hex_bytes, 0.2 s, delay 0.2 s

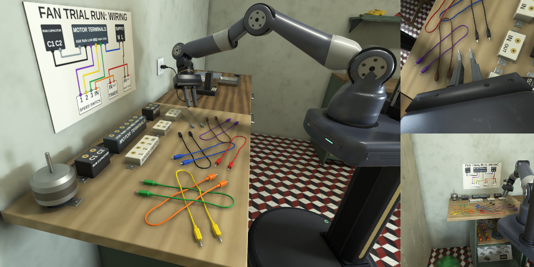R -15 305 881, 23 79 -56, -90 -5 -44, 19. Base. Camera 388, 3 44 90, 100 -6 0

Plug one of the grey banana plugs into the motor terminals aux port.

7F080981180081581DD41800800800
